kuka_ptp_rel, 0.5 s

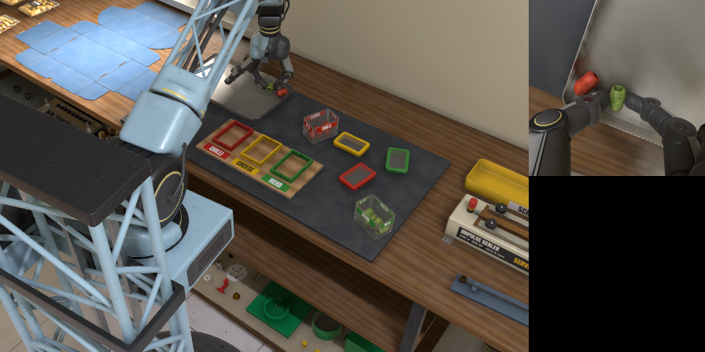R joints -3 60 19 76 -24 48 -78, 842 195 40, 0 -1 -100, -30 95 -2, 17, tips 0 -20 176, 30 124 157, 0 20 178, -30 121 160. Torso joints 488. Base. Camera -445 -563 1119, 61 37 -70, 52 -86 0

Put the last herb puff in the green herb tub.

PTP_REL {A1 0.68, A2 -3.28, A3 0.65, A4 1.20, A5 0.89, A6 2.07, A7 0.11}
GRIP(1.7)
SET_thumb({thumb_x 0.0, thumb_y 1.0, thumb_z -0.6})
SET_index({index_x 0.0, index_y -0.6, index_z -0.3})
SET_middle({middle_x 0.0, middle_y -0.3, middle_z -1.0})
SET_ring({ring_x 0.0, ring_y -1.6, ring_z 1.1})
